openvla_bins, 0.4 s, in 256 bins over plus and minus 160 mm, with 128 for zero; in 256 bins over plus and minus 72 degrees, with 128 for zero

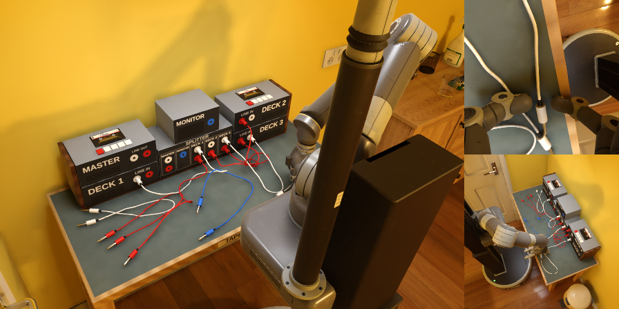R 239 123 1438, -2 82 58, 29 56 -78, 25, tips 0 -25 158, 30 124 157, 0 23 160, -30 125 157. Camera 996, 4 -78 -63

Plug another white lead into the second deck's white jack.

124 129 126 128 128 128 41 128 127 128 128 128 128 128 128 128 128 128 128
